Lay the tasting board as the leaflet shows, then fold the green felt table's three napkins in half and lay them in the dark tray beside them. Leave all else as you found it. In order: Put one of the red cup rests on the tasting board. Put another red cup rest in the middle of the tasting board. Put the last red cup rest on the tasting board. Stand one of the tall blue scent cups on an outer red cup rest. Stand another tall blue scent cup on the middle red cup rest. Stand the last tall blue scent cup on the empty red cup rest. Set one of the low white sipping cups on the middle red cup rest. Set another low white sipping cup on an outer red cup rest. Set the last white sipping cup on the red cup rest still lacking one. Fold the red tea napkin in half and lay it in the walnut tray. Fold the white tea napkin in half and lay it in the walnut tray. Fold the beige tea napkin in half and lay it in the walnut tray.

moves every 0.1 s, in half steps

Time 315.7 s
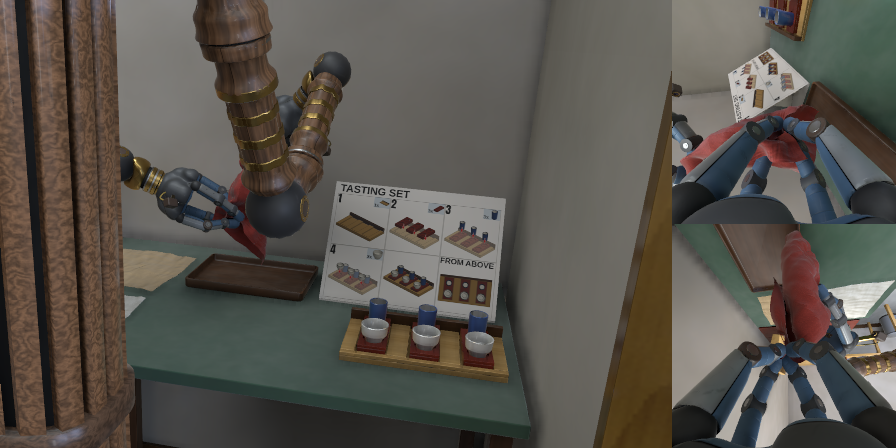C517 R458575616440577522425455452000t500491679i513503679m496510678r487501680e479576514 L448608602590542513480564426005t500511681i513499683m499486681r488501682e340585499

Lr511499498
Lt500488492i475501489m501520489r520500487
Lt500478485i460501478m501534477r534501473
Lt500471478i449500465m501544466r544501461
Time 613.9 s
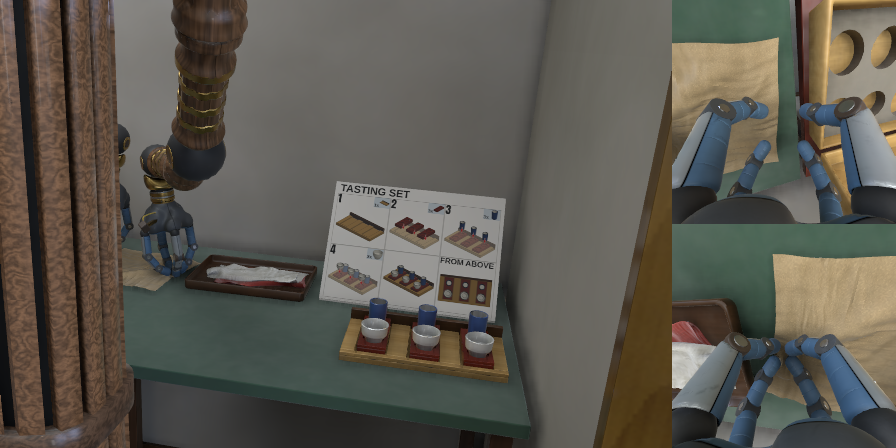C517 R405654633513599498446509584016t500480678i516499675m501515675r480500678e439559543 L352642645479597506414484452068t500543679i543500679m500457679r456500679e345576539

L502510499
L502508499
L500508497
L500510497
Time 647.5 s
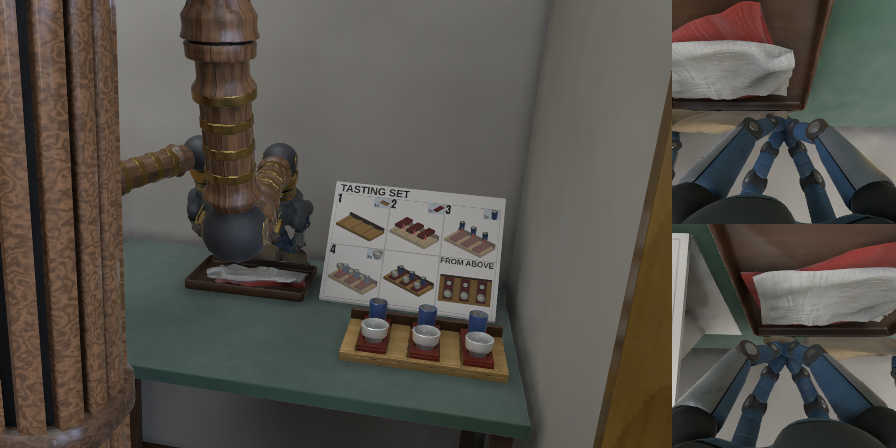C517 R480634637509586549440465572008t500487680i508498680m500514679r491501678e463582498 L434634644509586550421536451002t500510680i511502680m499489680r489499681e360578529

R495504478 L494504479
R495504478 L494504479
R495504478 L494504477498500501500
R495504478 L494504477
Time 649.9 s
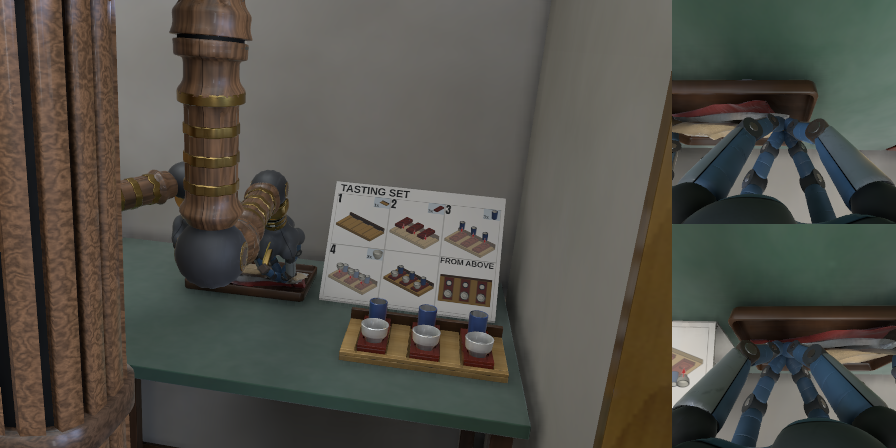C517 R476645615508587549440465572008t500487680i508498680m500514679r491501678e458585477 L430645623509587549421536451002t500510680i511502680m499489680r489499681e352583512

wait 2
R497500497 L497500497
R499502496502500499500 L497504497
R498504494 L498504494
R498504494 L498504494
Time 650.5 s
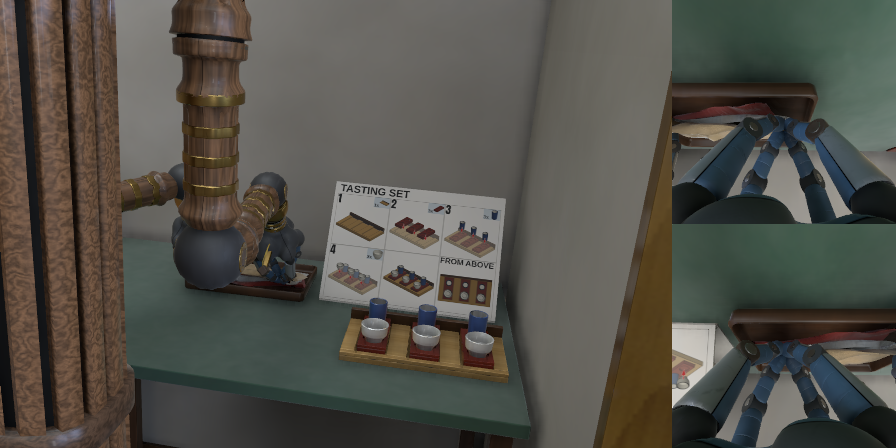C517 R476646615509587549440465572008t500487680i508498680m500514679r491501678e458585476 L430646622509587549421536451002t500510680i511502680m499489680r489499681e352583512

R498504494 L498504494
R498504494 L499504496
R499502496 L497502497
L497500497
hold
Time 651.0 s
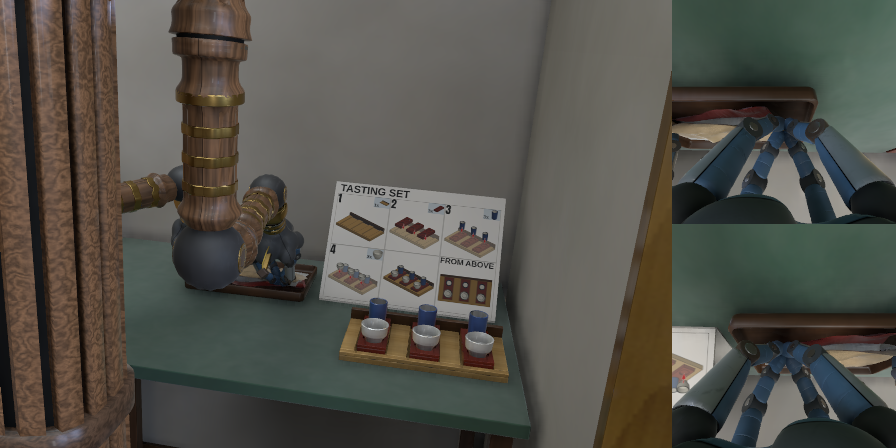C517 R476647614509587549440465572008t500487680i508498680m500514679r491501678e457585476 L430647621509587549421536451002t500510680i511502680m499489680r489499681e352584511

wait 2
Rt500513492i482502488m500484490r515499490 Lt500487492i481498488m501518488r520501487
Rt500501496i498502495m500496496r501499496 Lt500500496i496498494m501504494r505501493
Rt500487500i516502499m500510500r485499500 Lt500514499i514498499m501486499r484501500
Rt500484499i525502502m500515500r480498501 Lt500517501i519498500m501482500r482502499
Rt500486500i522501501m500516502r480499503 Lt500518501i519498501m501481502r482501500
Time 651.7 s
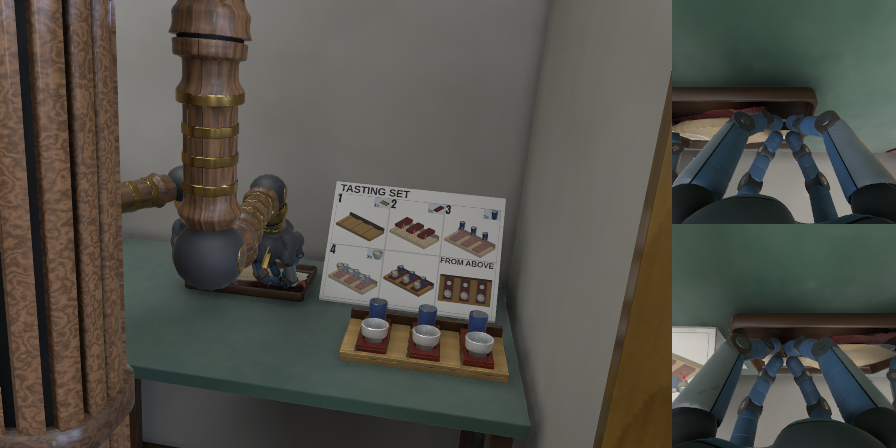C517 R476647614509587549440465572025t500476679i519500678m500521678r481500677e457585476 L430647621508587549421536451022t500522679i521500678m500480678r479500679e352584511

Ri511500501m500509502r489500502 Lt500509500i510499501m500490501r491501500
Rt500498500m500503501r496500501 Lt500503499i503500500r497500500
Ri499500500
Ri499500500
hold
R499496498 L499496498
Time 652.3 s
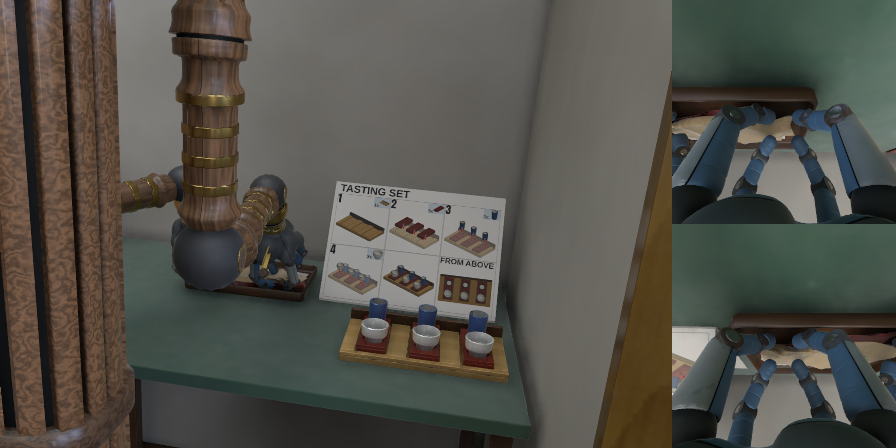C517 R476647614509587549440465572041t500470679i530500679m500530679r470500679e457585476 L430647621508587549421536451041t500530679i530500679m500470679r470500679e352584511

hold
R499496498 L499496498
R499496498
R499496498 L499496498
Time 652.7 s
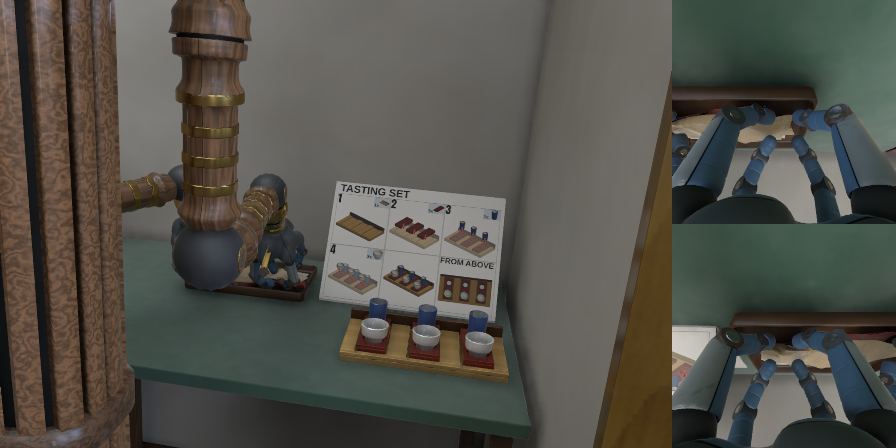C517 R476647614509587549440465572041t500470679i530500679m500530679r470500679e457585476 L430647621508587549421536451041t500530679i530500679m500470679r470500679e352584511

R497496497
hold
hold
L499498498
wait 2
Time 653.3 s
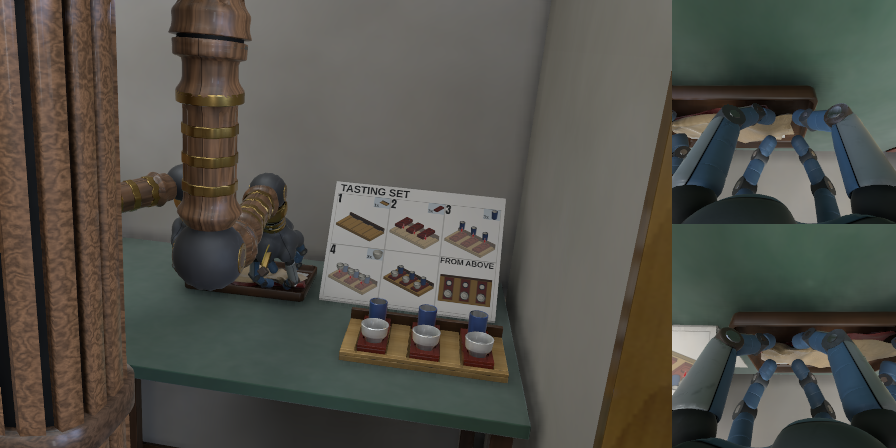C517 R476646614509587549440465572041t500470679i530500679m500530679r470500679e457585475 L430646621508587549421536451041t500530679i530500679m500470679r470500679e352584511

R499490496499500498500t500495500i506500500m500505500r495500500 L499490496499498498500t500506500i505500500m500494500r494500500
R499480493497500500500t500489500i511500500m500511500r489500500 L498480491t500511500i511500500m500489500r489500500
R497470490496500501500t500485500i516500500m500516500r484500500 L496472488496500501500t500515500i516500500m500484500r484500500
R496464485493500501500t500486500i515500500m500516500r484500500 L495464484493500501500t500514500i515500500m500485500r485500500
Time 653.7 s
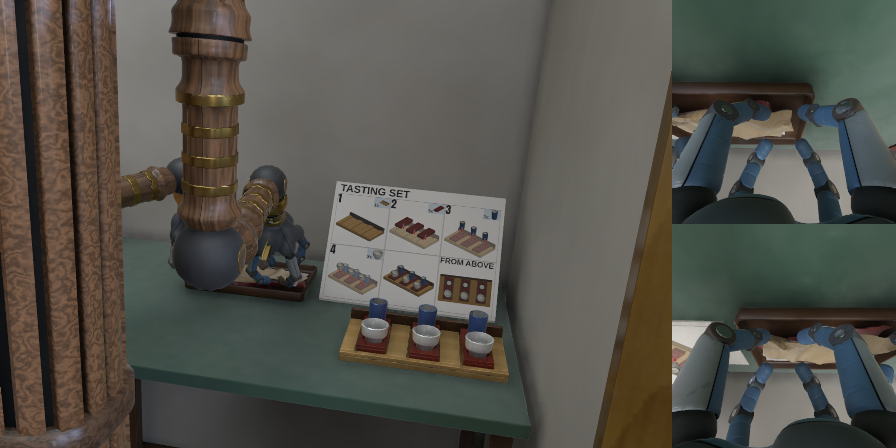C517 R476642612509588547440467573065t500457679i542500679m500542679r458500679e457585475 L429642619508588547421535449066t500543679i542500679m500458679r458500679e352584511

R494458477488500502500t500491500 L494458477490500500500
R493456469486500501500 L492458468487500503500
R493460462483500504500r498500500 L493460462483500504500
R491464456478500505500i501500500 L493462457478500505500
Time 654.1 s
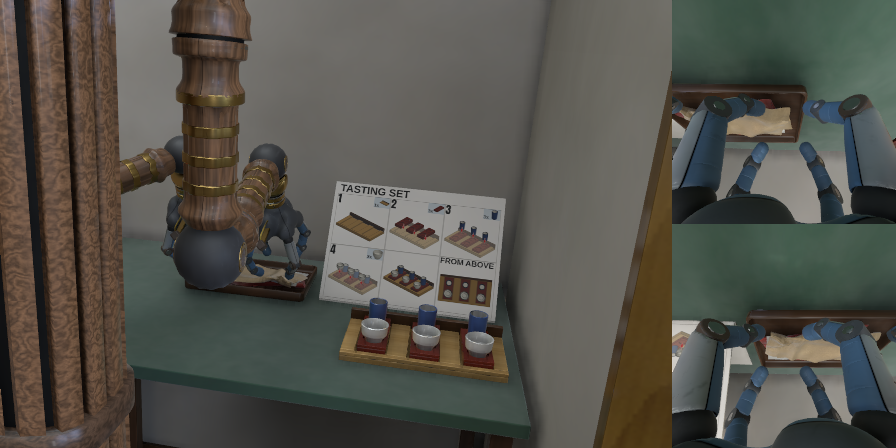C517 R474633605507593537440474576080t500450679i549500679m500550679r450500679e458585476 L428633612507592537421528446080t500550679i549500679m500451679r451500679e352584511

R491466453475500504500 L491466453475500504500
R489470455477500503500 L491470453477500503500
R490474459480500503500 L492474458480500503500
R491476463483500504500 L492476465483500504500
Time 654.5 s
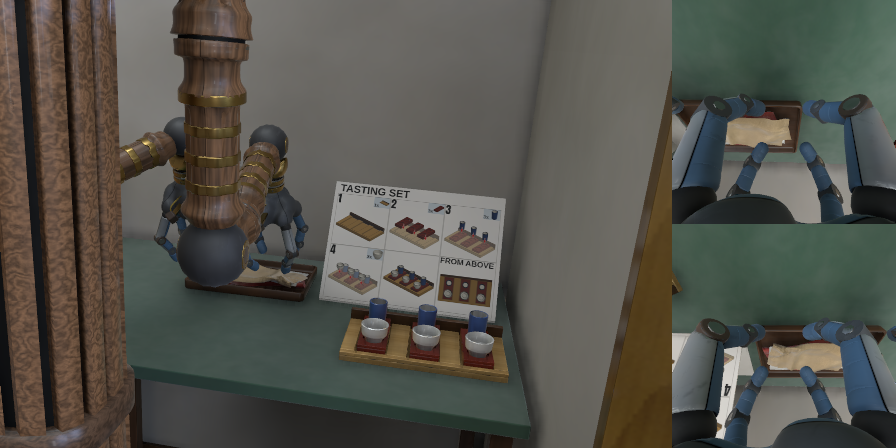C517 R473627595505597523441485579080t500450679i550500679m500550679r450500679e458585479 L426627602505597523420517443080t500550679i549500679m500451679r451500679e353583513

R493482472487500503500 L494482474487500503500
R495488481491500502500 L497488480491500502500
R497494490
R499496496 L499496496498500501500
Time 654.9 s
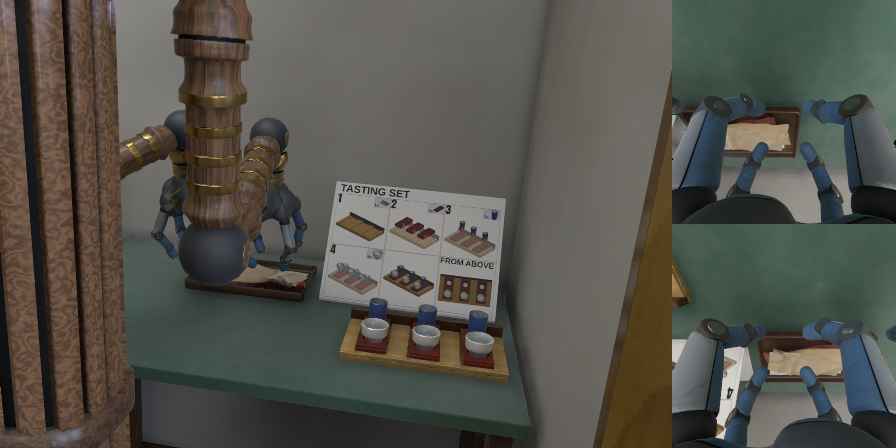C517 R472625592504598518441488580080t500450679i550500679m500550679r450500679e459585480 L426625599504598518420514442080t500550679i549500679m500451679r451500679e353583514

hold
hold
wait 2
Lt500496501i499500501m500501501r501500501
Lt500480502i494499503m500506503r505499505
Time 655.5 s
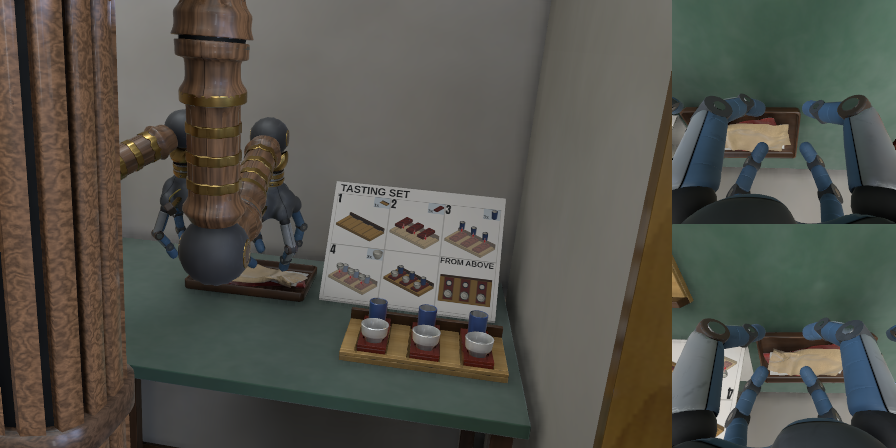C517 R472625592503598517441488580080t500450679i550500679m500550679r450500679e459585480 L426625599503598517420513442077t500547680i549500679m500451679r451500680e354583514

Lt500454498i495497510m500505510r511498509
Lt500436485i486495509m499514509r514497508
Lt500445480m499513506r513497505
hold
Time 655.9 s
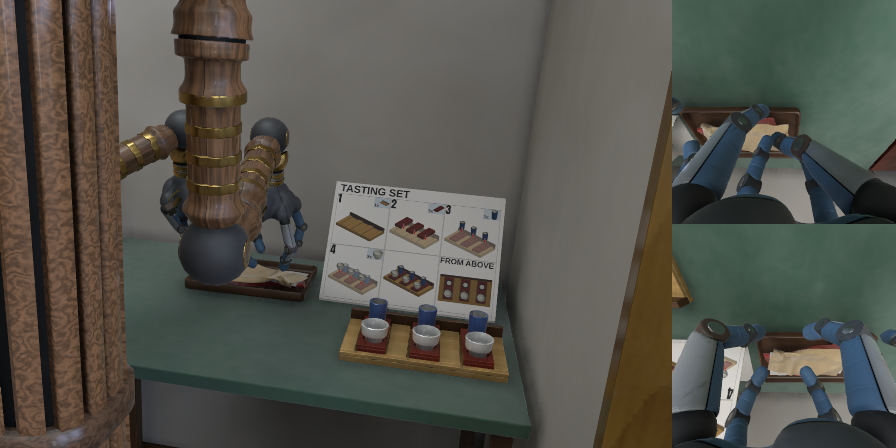C517 R472625592503598517441488580080t500450679i550500679m500550679r450500679e459585480 L426625599503598517420513442000t500480666i538495689m499462690r463497690e354583514

Li494499500r506499500
Lt500498498i496500499m500504499r505500498
Lt500502502i486502488m500510490r511501489
Lt500515510i492504471m501510471r506503472
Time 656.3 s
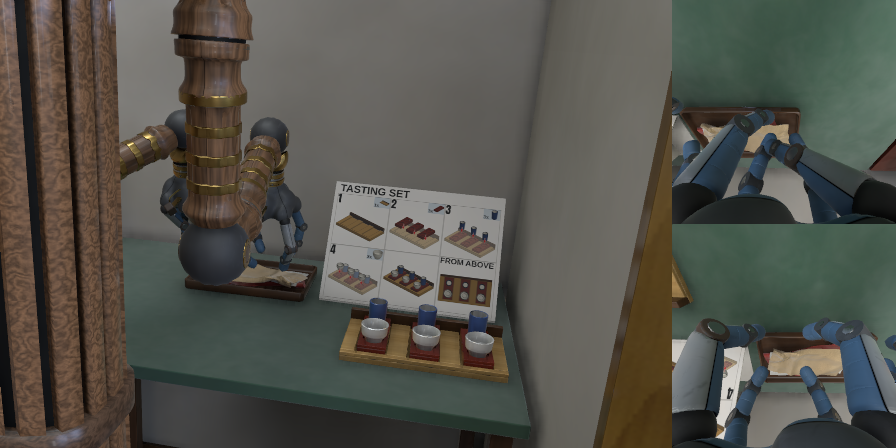C517 R472625592503598517441488580080t500450679i550500679m500550679r450500679e459585480 L426625599503598517420513442000t500475663i524496682m499471685r476497683e354583514

Lt500521514i502504453m501501452r498503453
Li513503456m501495452r488502455
Lt500515510i512502477m501501463r489501476
Lt500508504m500495487r493501493
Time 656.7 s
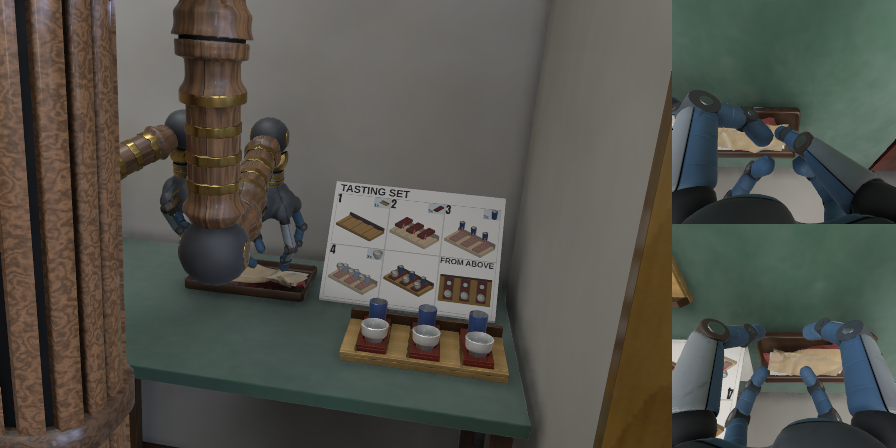C517 R472625592503598517441488580080t500450679i550500679m500550679r450500679e459585480 L426625599503598517420513442007t500494676i532500636m500468634r469500635e354583514

Lt500506503i503500496m500497496r496500497
Li502500496
L500500503
L502502512
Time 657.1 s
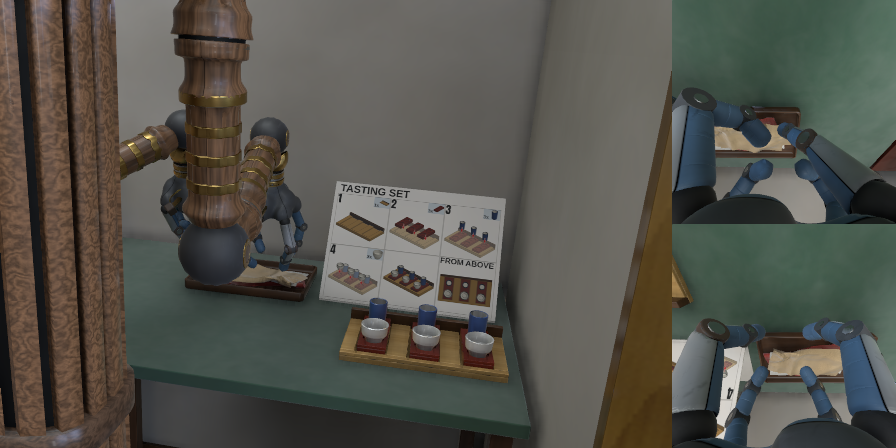C517 R472625592503598517441488580080t500450679i550500679m500550679r450500679e459585480 L426625600503598517420513442015t500500679i534500632m500466632r466500633e354583514

L503502523497500500500
L506502533496500501500
L509504544494502502500
L511506552493502501500
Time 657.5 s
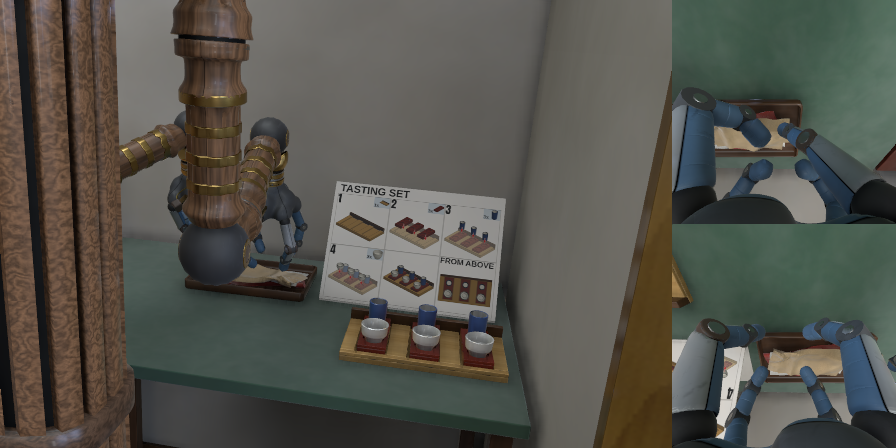C517 R472625592504598517441488580080t500450679i550500679m500550679r450500679e459585480 L428627608502599513419510442015t500500679i534500632m500466632r466500632e357581522

L512506560493500501500
L512506560494500499500
L513506558494502499500
L513506558493502501500
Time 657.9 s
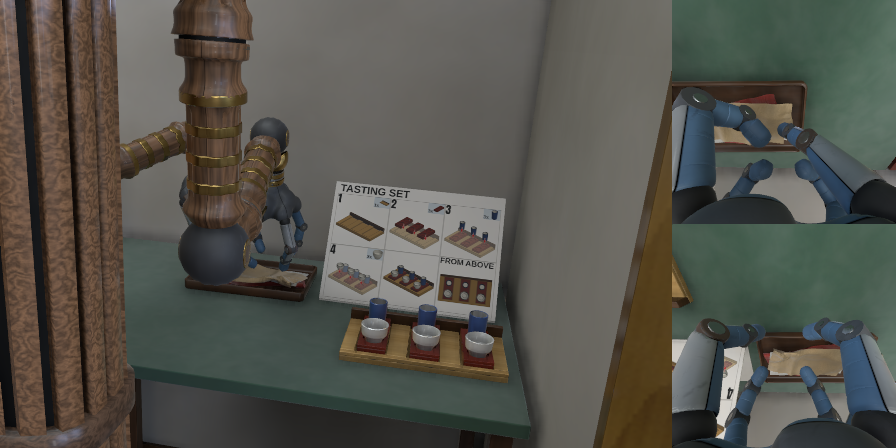C517 R472625592504598517441488580080t500450679i550500679m500550679r450500679e459585480 L431629621502600508419506442015t500500679i534500632m500466632r466500632e363575534

L512506560494500502500
L512506560496500501500
L512506560494502499500
L513508558494502499500
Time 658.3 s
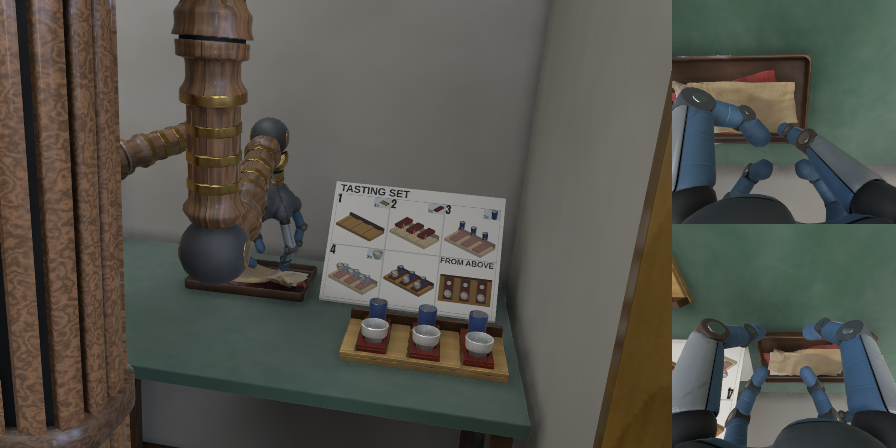C517 R472625592504598517441488580080t500450679i550500679m500550679r450500679e459585480 L434631635500600502418502443015t500500679i534500632m500466632r466500632e369567548

L511514555496500501500
L510526551497500500500
L508536542
L506544533
